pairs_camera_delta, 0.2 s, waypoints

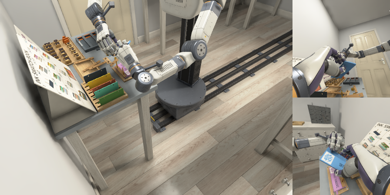R -142 -243 961, 59 70 39, -9 54 -83, 55, tips 15 12 124, 21 82 125, 4 82 125, -13 82 122, -28 79 109. L -102 -243 923, -28 -52 80, 48 65 59, 13, tips 15 -33 124, 23 -61 125, 6 -61 125, -10 -41 61, -22 -40 57. Base. Camera 1467, -6 -69 -72

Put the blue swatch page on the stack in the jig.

R: position x=+0 y=+0 z=+0 grip=-15 thumb thumb_x=+0 thumb_y=+5 thumb_z=-1 index index_x=+0 index_y=-2 index_z=+0 middle middle_x=+0 middle_y=-2 middle_z=+0 ring ring_x=+0 ring_y=-2 ring_z=+0 | L: position x=+5 y=+6 z=-10 rotation rx=-0.3 ry=+0.1 rz=-0.1 grip=+1 thumb thumb_x=+0 thumb_y=+0 thumb_z=+0 index index_x=+0 index_y=+0 index_z=+0 middle middle_x=+0 middle_y=+0 middle_z=+0 ring ring_x=+0 ring_y=+0 ring_z=+2 little little_x=+0 little_y=+0 little_z=+2 | base forward=+0 left=+0 turn_left=+0.0
